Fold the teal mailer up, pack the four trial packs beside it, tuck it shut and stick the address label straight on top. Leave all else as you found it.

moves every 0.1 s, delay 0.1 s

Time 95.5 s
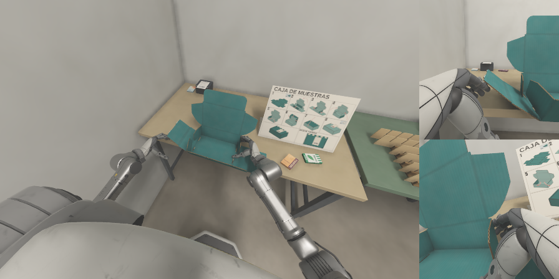C550 R540656369429554545540478589104t509492633i526618631m507611635r489611632e586642239 L446651366566570528499537407099t509507634i525391636m506392635r489391631e393631244

Ri500495502 L527473494502496505500
Ri500494503 L529477493504494506500
Ri500493504 L529481492505493505500
L526489491507490502500e557519482
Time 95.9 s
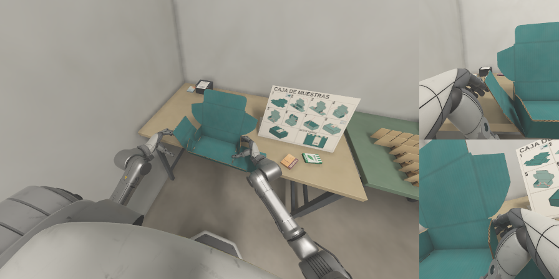C550 R540656369429554546540477589104t509492633i525616634m507611635r489611632e585642238 L458641363557573538505543410099t509507634i524391636m506392635r489391631e411640240

Ri500492503 L524496491509486499500e563514473
Ri500493502 L523499491510485497500i501500500e569509469
Ri499493502 L523499492510486497500e568504472
L522499499508492499500i501501500e542501487
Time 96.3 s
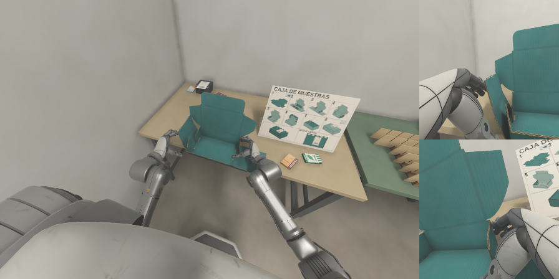C549 R540656369429554546540477589103t509492633i525610635m507611635r489611632e585642239 L466640361550566557523553418099t509507634i525391635m506392635r489391631e439645229

L521499507505500501500e511502505
L518498514502505502500e490504519
L516498517500507503500e481504527
Ri500498501 L516498517499507504500e477503530
